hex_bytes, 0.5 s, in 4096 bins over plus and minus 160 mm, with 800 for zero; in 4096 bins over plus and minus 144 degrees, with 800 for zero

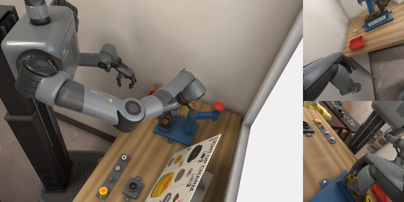R 121 848 718, 1 100 0, -100 1 10, 23, tips 17 27 123, 25 66 124, 6 66 124, -13 42 57. L -90 888 995, -10 99 -1, -99 -11 -7, 40, tips 17 -18 123, 26 -75 124, 6 -75 125, -13 -40 67. Base. Camera 932, 5 71 70, 100 -6 0

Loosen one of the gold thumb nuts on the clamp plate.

8108077DF805803B4CAD08017DA8038028368018008238038037ED86D800800800800800800938800800800800800800800800800800800800800800800
